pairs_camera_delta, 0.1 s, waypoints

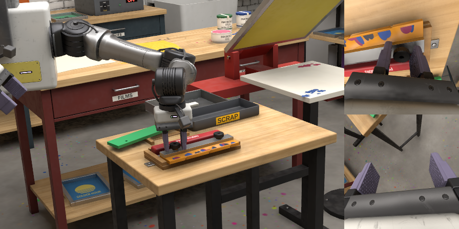R -412 -40 1494, 68 68 28, -2 40 -92, 94. L 7 79 1524, 6 95 32, -99 10 -9, 35. Camera 608, -6 -95 -32

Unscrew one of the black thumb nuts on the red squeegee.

R: position x=+0 y=+0 z=+0 rotation rx=+0.0 ry=+0.1 rz=+0.0 | L: position x=+0 y=+1 z=+0 rotation rx=+2.5 ry=+37.8 rz=+12.7
